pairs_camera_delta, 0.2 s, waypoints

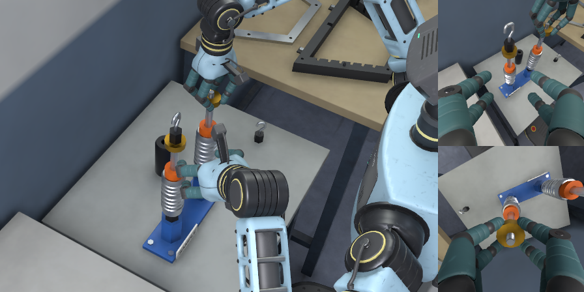R -16 -100 1243, -8 65 75, -77 43 -46, 17, tips 19 -17 130, 19 16 130, -19 17 130, -19 -18 130. L -26 41 1051, -36 -12 92, 91 -25 33, 54, tips 19 35 131, 19 -35 131, -19 -35 131, -19 35 131. Base. Camera 1897, 8 -66 -74

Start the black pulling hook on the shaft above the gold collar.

R: position x=+0 y=-1 z=+0 rotation rx=+0.2 ry=-1.5 rz=-1.7 grip=+5 thumb thumb_x=+0 thumb_y=-3 thumb_z=+0 index index_x=+0 index_y=+3 index_z=+0 middle middle_x=+0 middle_y=+3 middle_z=+0 ring ring_x=+0 ring_y=-3 ring_z=+0 | L: position x=+0 y=+0 z=+0 grip=+1 thumb thumb_x=+0 thumb_y=+0 thumb_z=+0 index index_x=+0 index_y=+0 index_z=+0 middle middle_x=+0 middle_y=+0 middle_z=+0 ring ring_x=+0 ring_y=+0 ring_z=+0
